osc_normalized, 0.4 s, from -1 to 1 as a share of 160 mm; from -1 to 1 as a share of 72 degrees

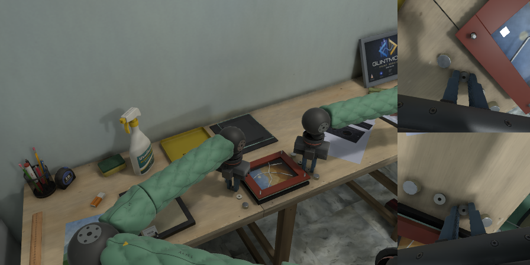R 594 -93 13, -1 0 -100, -78 -62 0, 18. L 651 189 12, 0 0 -100, -85 -53 0, 17. Camera -35 563 844, 75 -29 -60, -42 -90 -9

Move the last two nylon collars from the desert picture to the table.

[0.002, -0.002, -0.003, 0.000, 0.000, 0.000, 0.40, -0.001, 0.002, -0.001, 0.000, 0.000, 0.000, 0.40]
